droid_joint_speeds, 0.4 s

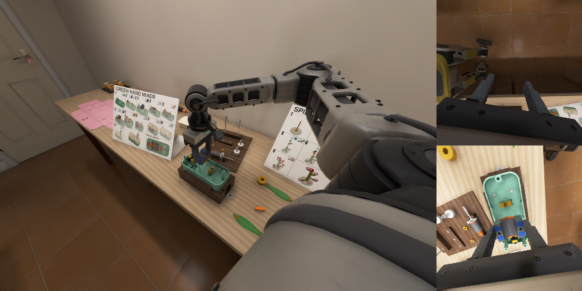R joints 90 56 -98 107 -92 82 36, 427 -249 169, 0 0 -100, -26 97 0, 55. L joints -24 136 41 124 -50 74 -36, 330 200 344, 0 0 -100, 100 0 0, 60. Torso joints 467. Base. Head -40 42. Camera 105 -53 547, 57 -47 -67, -64 -77 0

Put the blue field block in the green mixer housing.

[-0.03, 0.00, -0.01, -0.01, -0.02, -0.03, -0.01, 0.59, 0.00, 0.00, 0.00, 0.00, 0.00, 0.00, 0.00, 0.46, 0.000, 0.000, 0.000, 0.000, 0.00, 0.00]
